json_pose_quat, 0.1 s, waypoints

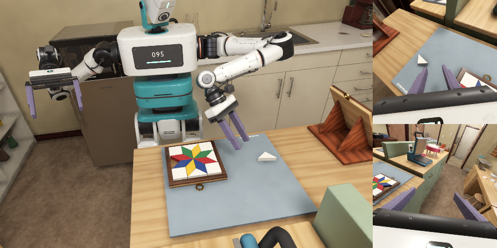R 433 -322 270, 84 31 -44, 40 -91 11, 128. L 458 288 96, 42 45 -79, 74 -68 1, 48. Base. Camera 1144 90 669, -82 1 -57, 5 100 -6
{"right": {"position": [0.433, -0.322, 0.270], "rotation": [0.061, -0.824, -0.201, -0.526], "gripper": 0.128}, "left": {"position": [0.458, 0.288, 0.096], "rotation": [0.128, -0.866, -0.382, -0.297], "gripper": 0.048}, "base": [0.000, 0.000, 0.000]}

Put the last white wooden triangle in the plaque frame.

{"right": {"position": [0.433, -0.322, 0.269], "rotation": [0.063, -0.824, -0.204, -0.526]}, "left": {"position": [0.458, 0.301, 0.095], "rotation": [0.144, -0.848, -0.418, -0.293]}, "base": [-0.001, 0.000, 0.000]}
